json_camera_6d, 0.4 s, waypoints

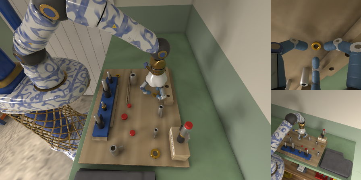R 96 17 666, 4 64 77, 100 0 -6, 38, tips 0 -28 133, 23 14 133, -23 13 133. Base. Camera 1402, -4 -65 -76
{"arm": {"position": [0.096, 0.017, 0.666], "rotation": [0.038, -0.768, 0.639, 0.998, 0.002, -0.057], "gripper": 0.038, "thumb": [0.000, -0.028, 0.133], "index": [0.023, 0.014, 0.133], "middle": [-0.023, 0.013, 0.133]}, "base": [0.000, 0.000, 0.000]}

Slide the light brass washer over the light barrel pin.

{"arm": {"position": [0.097, 0.026, 0.677], "rotation": [0.038, -0.768, 0.639, 0.998, 0.002, -0.057], "gripper": 0.025, "thumb": [0.000, -0.021, 0.133], "index": [0.015, 0.009, 0.133], "middle": [-0.017, 0.009, 0.133]}, "base": [0.000, 0.000, 0.000]}
